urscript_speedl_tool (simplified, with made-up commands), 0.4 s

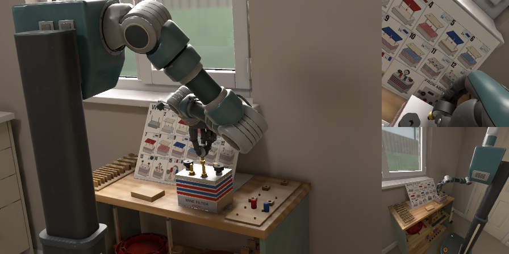R -3 527 1558, 0 100 2, 58 -1 81, 12, tips 15 33 124, 22 60 125, 5 61 125, -10 43 56, -22 42 51. Base. Camera 701, -2 27 96, 100 7 0

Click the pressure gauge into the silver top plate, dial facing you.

speedl(in_tool([-0.003, 0.002, 0.012, 0.04, -0.07, -0.06]), a=5)
rq_move(255)
set_thumb([0.002, 0.015, -0.013])
set_index([0.000, -0.007, -0.004])
set_middle([0.000, -0.007, -0.005])
set_ring([0.000, 0.000, 0.000])
set_little([0.000, 0.000, 0.000])
set_base([0.000, 0.000, 0.000])
